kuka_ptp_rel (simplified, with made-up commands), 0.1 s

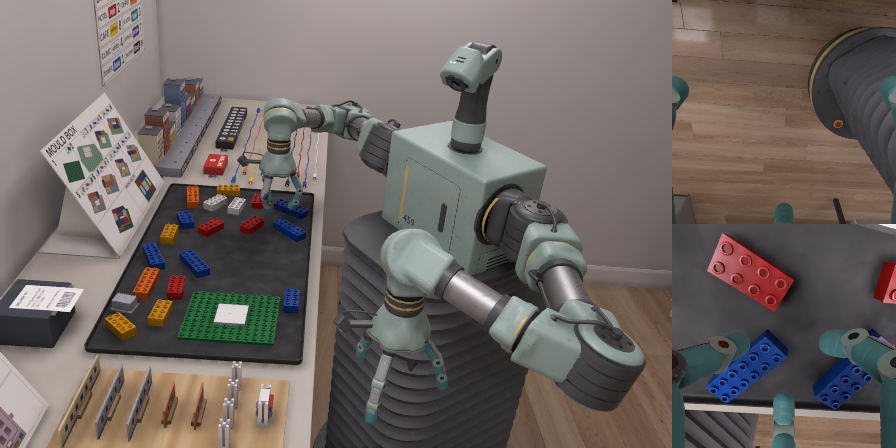R joints 114 120 -102 138 -137 129 -56, 171 -484 67, 2 2 -100, -88 -48 -3, 59, tips 0 -37 147, 33 19 147, -33 19 147. L joints 92 57 -78 129 -124 124 -61, 372 256 134, 0 0 -100, 0 -100 0, 142, tips 0 82 147, 71 -41 147, -71 -41 147. Torso joints 259. Base. Camera 926 828 843, -52 -71 -48, -83 55 8

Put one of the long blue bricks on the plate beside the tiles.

R: PTP_REL {A1 -1.39, A2 2.96, A3 1.51, A4 -1.33, A5 -0.30, A6 -0.10, A7 -3.35}
R: GRIP(59.4)
L: PTP_REL {A1 0.01, A2 -0.03, A3 -0.03, A4 -0.08, A5 0.00, A6 0.01, A7 -0.05}
